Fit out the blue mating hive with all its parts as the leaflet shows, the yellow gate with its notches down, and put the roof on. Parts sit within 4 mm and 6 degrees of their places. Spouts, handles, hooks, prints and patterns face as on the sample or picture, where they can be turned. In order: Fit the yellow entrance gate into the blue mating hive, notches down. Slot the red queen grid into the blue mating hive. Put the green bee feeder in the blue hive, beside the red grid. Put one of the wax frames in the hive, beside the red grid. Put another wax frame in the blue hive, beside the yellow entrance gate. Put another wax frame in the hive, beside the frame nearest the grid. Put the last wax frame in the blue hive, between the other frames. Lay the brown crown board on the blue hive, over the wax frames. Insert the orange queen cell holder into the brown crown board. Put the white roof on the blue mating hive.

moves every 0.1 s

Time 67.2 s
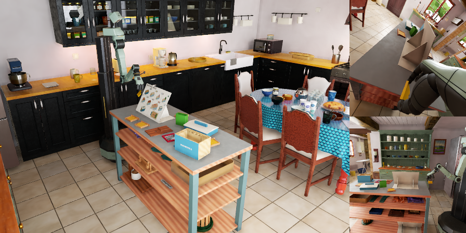C522 R401716952494599508536510407036t520518649i520592650m508554576r486551568e347703999

B499500433
R500500500 B499500432
B500500431
B500500430
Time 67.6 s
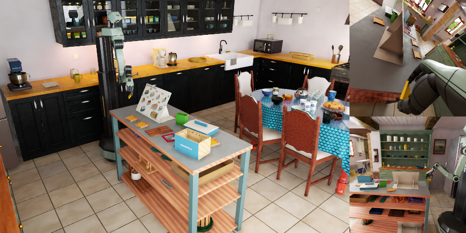C522 R378716937496599509516510402036t520518649i520592650m508554576r486551568e342703999

B499500430
B499500429
B499500429
B499500429
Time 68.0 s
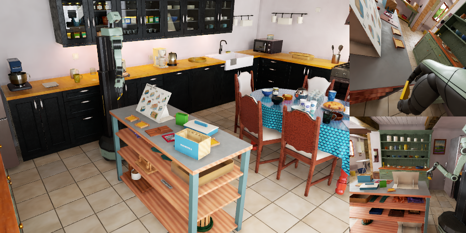C522 R351716926498599510494510401036t520518649i520592650m508554576r486551568e335703999

B499500429
B500500429
B500500429
B499500429
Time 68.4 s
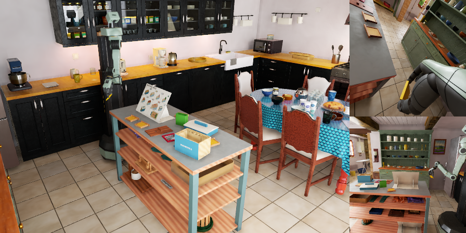C522 R322716921500599510472510404036t520518649i520592650m508554576r486551568e328703999

B499500430
B499500430
B499500431
B499500432
